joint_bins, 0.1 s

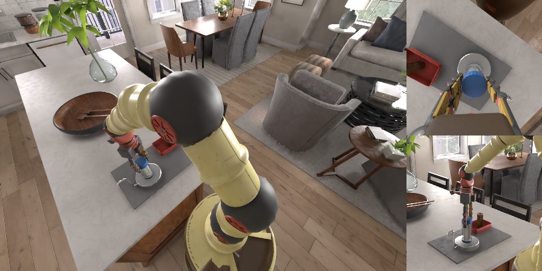R joints -8 -2 30 103 0 49 157, 504 72 160, 0 0 -100, -52 85 0, 56. Torso joints 264. Camera 30 137 834, 43 -47 -77, -73 -68 0

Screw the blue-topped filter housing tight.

128 128 128 128 128 128 128 135 128
